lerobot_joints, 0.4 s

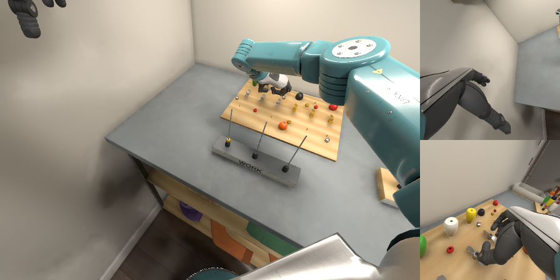R joints 98 28 -112 49 66 -97 156, 622 -440 902, 28 -26 -92, -58 -81 5, 19, tips 17 23 106, 17 71 108, 6 44 74. L joints 120 19 -63 93 71 -115 58, 500 92 1245, 3 14 -99, -100 6 -2, 96, tips 15 12 123, 21 -106 124, 4 -106 125. Torso joints 269. Base. Head -19 50. Camera 156 -25 1319, 60 -21 -77, -33 -95 0
{"right_j1.pos": 97.6, "right_j2.pos": 27.8, "right_j3.pos": -112.1, "right_j4.pos": 49.0, "right_j5.pos": 66.0, "right_j6.pos": -96.6, "right_j7.pos": 155.5, "right_grip.pos": 20, "right_thumb_x.pos": 16.8, "right_thumb_y.pos": 22.8, "right_thumb_z.pos": 106.3, "right_index_x.pos": 16.7, "right_index_y.pos": 71.0, "right_index_z.pos": 107.6, "right_middle_x.pos": 6.4, "right_middle_y.pos": 43.6, "right_middle_z.pos": 74.2, "left_j1.pos": 119.8, "left_j2.pos": 19.1, "left_j3.pos": -62.6, "left_j4.pos": 92.7, "left_j5.pos": 70.7, "left_j6.pos": -115.1, "left_j7.pos": 58.0, "left_grip.pos": 100, "left_thumb_x.pos": 15.2, "left_thumb_y.pos": 12.0, "left_thumb_z.pos": 123.1, "left_index_x.pos": 21.2, "left_index_y.pos": -105.7, "left_index_z.pos": 124.2, "left_middle_x.pos": 4.1, "left_middle_y.pos": -106.2, "left_middle_z.pos": 125.3, "t1.pos": 269.2, "forward.pos": 0.0, "left.pos": 0.0, "turn_left.pos": 0.0, "pan.pos": -19.1, "tilt.pos": 50.4}

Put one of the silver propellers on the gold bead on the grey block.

{"right_j1.pos": 96.7, "right_j2.pos": 29.3, "right_j3.pos": -112.0, "right_j4.pos": 50.3, "right_j5.pos": 65.4, "right_j6.pos": -95.5, "right_j7.pos": 156.1, "right_grip.pos": 21, "right_thumb_x.pos": 17.0, "right_thumb_y.pos": 22.6, "right_thumb_z.pos": 106.5, "right_index_x.pos": 16.6, "right_index_y.pos": 70.9, "right_index_z.pos": 107.6, "right_middle_x.pos": 6.4, "right_middle_y.pos": 43.6, "right_middle_z.pos": 73.5, "left_j1.pos": 119.8, "left_j2.pos": 19.1, "left_j3.pos": -62.6, "left_j4.pos": 92.7, "left_j5.pos": 70.7, "left_j6.pos": -115.0, "left_j7.pos": 58.0, "left_grip.pos": 100, "left_thumb_x.pos": 15.2, "left_thumb_y.pos": 12.0, "left_thumb_z.pos": 123.1, "left_index_x.pos": 21.2, "left_index_y.pos": -105.7, "left_index_z.pos": 124.2, "left_middle_x.pos": 4.1, "left_middle_y.pos": -106.2, "left_middle_z.pos": 125.3, "t1.pos": 269.3, "forward.pos": -0.1, "left.pos": 0.0, "turn_left.pos": 0.0, "pan.pos": -18.9, "tilt.pos": 50.4}
